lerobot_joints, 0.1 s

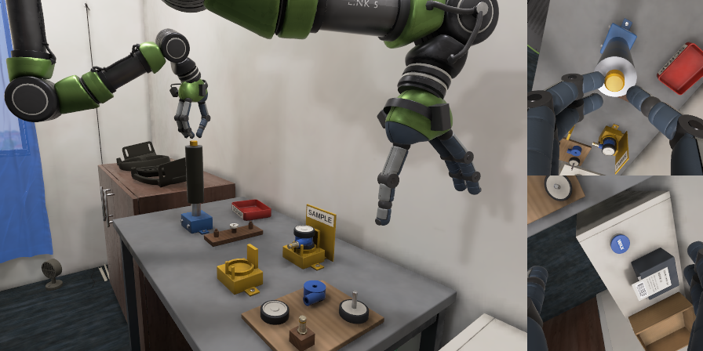R joints 9 49 38 -6 -112 -10, 705 -327 240, 24 -3 -97, 97 1 24, 126, tips 0 -75 146, 12 74 147, -12 74 147. L joints 1 -8 128 -22 -89 -149, 434 266 291, -3 -2 -100, 79 62 -4, 21, tips 0 20 146, 12 -19 147, -12 -19 147. Torso joints 771. Base. Camera 354 -679 366, 29 93 -21, 96 -29 1
{"right_j1.pos": 8.8, "right_j2.pos": 48.5, "right_j3.pos": 38.2, "right_j4.pos": -6.1, "right_j5.pos": -112.2, "right_j6.pos": -9.6, "right_grip.pos": 100, "right_thumb_x.pos": 0.0, "right_thumb_y.pos": -74.9, "right_thumb_z.pos": 145.6, "right_index_x.pos": 11.5, "right_index_y.pos": 73.6, "right_index_z.pos": 146.7, "right_middle_x.pos": -11.5, "right_middle_y.pos": 73.6, "right_middle_z.pos": 146.7, "left_j1.pos": 1.2, "left_j2.pos": -7.6, "left_j3.pos": 128.2, "left_j4.pos": -21.7, "left_j5.pos": -88.6, "left_j6.pos": -148.8, "left_grip.pos": 17, "left_thumb_x.pos": 0.0, "left_thumb_y.pos": 19.5, "left_thumb_z.pos": 145.6, "left_index_x.pos": 11.5, "left_index_y.pos": -18.5, "left_index_z.pos": 146.7, "left_middle_x.pos": -11.5, "left_middle_y.pos": -18.5, "left_middle_z.pos": 146.7, "t1.pos": 770.6, "forward.pos": 0.0, "left.pos": 0.0, "turn_left.pos": 0.0}

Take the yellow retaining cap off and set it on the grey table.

{"right_j1.pos": 8.8, "right_j2.pos": 48.5, "right_j3.pos": 38.2, "right_j4.pos": -6.1, "right_j5.pos": -112.2, "right_j6.pos": -9.6, "right_grip.pos": 100, "right_thumb_x.pos": 0.0, "right_thumb_y.pos": -74.8, "right_thumb_z.pos": 145.6, "right_index_x.pos": 11.5, "right_index_y.pos": 73.6, "right_index_z.pos": 146.8, "right_middle_x.pos": -11.5, "right_middle_y.pos": 73.6, "right_middle_z.pos": 146.8, "left_j1.pos": 1.6, "left_j2.pos": -8.2, "left_j3.pos": 126.7, "left_j4.pos": -21.3, "left_j5.pos": -87.2, "left_j6.pos": -148.2, "left_grip.pos": 17, "left_thumb_x.pos": 0.0, "left_thumb_y.pos": 20.2, "left_thumb_z.pos": 146.2, "left_index_x.pos": 11.5, "left_index_y.pos": -18.7, "left_index_z.pos": 146.9, "left_middle_x.pos": -11.5, "left_middle_y.pos": -18.7, "left_middle_z.pos": 146.9, "t1.pos": 770.6, "forward.pos": 0.0, "left.pos": 0.0, "turn_left.pos": 0.0}
